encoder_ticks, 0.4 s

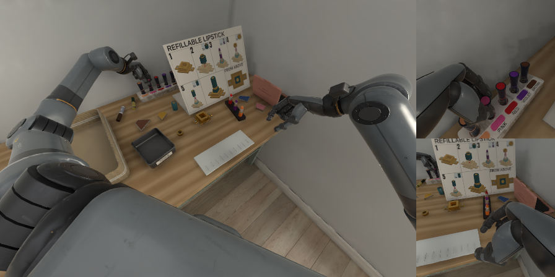R joints 33 51 -20 127 80 -78 47, 489 -64 152, -35 46 -82, 89 45 -13, 17, tips 17 23 124, 26 69 125, 6 44 75, -13 41 66. L joints 18 70 -1 61 -102 53 -162, 631 569 81, 26 -32 -91, -82 -57 -4, 14, tips 17 -31 123, 25 -60 125, 6 -62 125, -14 -43 56. Torso joints 547. Base. Head 22 54. Camera 118 27 492, 55 22 -81, 37 -93 0
2420,2630,1826,3495,2954,1164,2584,17,17,23,124,26,69,125,6,44,75,-13,41,66,2255,2849,2039,2746,891,2645,201,14,17,-31,123,25,-60,125,6,-62,125,-14,-43,56,547,0,0,2048,2294,2663

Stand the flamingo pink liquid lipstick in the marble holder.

2420,2630,1826,3495,2954,1164,2584,18,16,23,124,26,69,125,6,44,74,-13,41,66,2263,2841,2041,2729,906,2651,160,19,17,-28,123,25,-64,125,6,-66,125,-13,-43,57,547,0,0,2048,2295,2663
